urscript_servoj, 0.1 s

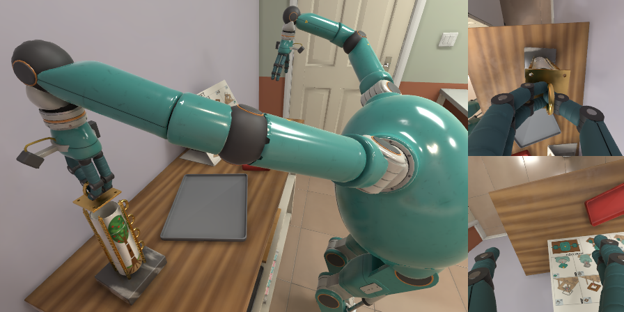R joints 147 87 -97 87 -67 103 121, 494 -353 314, 14 0 -99, 0 100 0, 126, tips 0 -75 146, 12 74 147, -12 74 147. L joints 134 79 -100 32 -76 106 -17, 540 576 287, 10 1 -100, 99 4 10, 0, tips 0 5 144, 12 -6 146, -12 -6 146. Torso joints 420. Base. Camera 102 743 574, 45 -72 -53, -86 -50 -5
servoj([2.5694, 1.5189, -1.6910, 1.5248, -1.1726, 1.8007, 2.1080]) # right
rq_move(0) # right
set_thumb([0.000, -0.075, 0.146]) # right
set_index([0.012, 0.074, 0.147]) # right
set_middle([-0.012, 0.074, 0.147]) # right
servoj([2.3402, 1.3762, -1.7431, 0.5664, -1.3293, 1.8429, -0.2903]) # left
rq_move(255) # left
set_thumb([0.000, 0.005, 0.144]) # left
set_index([0.012, -0.006, 0.146]) # left
set_middle([-0.012, -0.006, 0.146]) # left
set_torso([0.420])
set_base([0.000, 0.000, 0.0000])

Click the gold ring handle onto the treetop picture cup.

servoj([2.5697, 1.5192, -1.6909, 1.5258, -1.1726, 1.8009, 2.1087]) # right
servoj([2.3395, 1.4188, -1.7385, 0.6463, -1.3263, 1.8214, -0.2618]) # left
set_thumb([0.000, -0.008, 0.137]) # left
set_index([0.012, 0.006, 0.141]) # left
set_middle([-0.012, 0.005, 0.141]) # left
set_base([0.000, 0.000, 0.0001])
